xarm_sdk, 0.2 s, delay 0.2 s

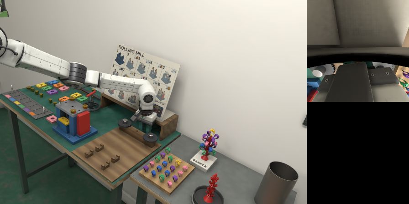R 930 -148 38, 12 4 -99, 31 -95 0, 28. Base. Camera 179 -851 741, 66 59 -46, 71 -70 12
arm.set_servo_cartesian([929.8, -147.6, 38.2, 180.0, -7.3, 17.8])
arm.set_gripper_position(254)
base.move(0.0, 0.0, 0.0)

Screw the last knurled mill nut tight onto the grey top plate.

arm.set_servo_cartesian([931.9, -147.1, 23.5, 179.9, -7.4, 17.8])
